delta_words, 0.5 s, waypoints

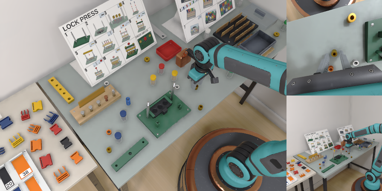R 245 918 642, 0 100 0, -76 0 -65, 33. Camera 949, 0 84 54, 100 0 0

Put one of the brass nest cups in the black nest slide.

R right 1 down 8 tipaway 0
